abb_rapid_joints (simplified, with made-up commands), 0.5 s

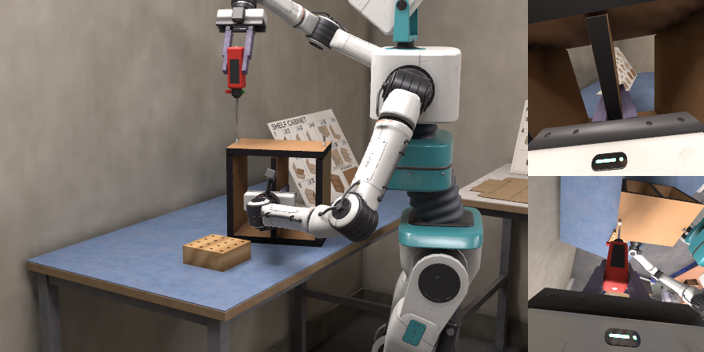R joints 112 18 -76 64 120 -92 -33, 509 5 454, 0 50 -86, -100 1 1, 42. L joints 18 33 -44 92 131 -53 82, 391 -28 127, 0 -100 0, -100 0 0, 18. Torso joints 379. Base. Camera -29 2007 605, 22 -95 -21, -97 -22 0
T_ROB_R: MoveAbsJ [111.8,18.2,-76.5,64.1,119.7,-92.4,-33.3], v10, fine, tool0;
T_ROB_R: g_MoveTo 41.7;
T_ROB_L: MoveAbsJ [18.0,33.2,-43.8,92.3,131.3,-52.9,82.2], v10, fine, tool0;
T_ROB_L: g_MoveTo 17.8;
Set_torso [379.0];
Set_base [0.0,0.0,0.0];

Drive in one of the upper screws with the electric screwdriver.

T_ROB_R: MoveAbsJ [112.7,17.5,-76.0,62.7,119.8,-93.4,-33.4], v30, fine, tool0;
T_ROB_R: g_MoveTo 32.4;
T_ROB_L: MoveAbsJ [18.0,33.2,-43.7,92.1,131.3,-53.0,82.1], v10, fine, tool0;
T_ROB_L: g_MoveTo 0.0;
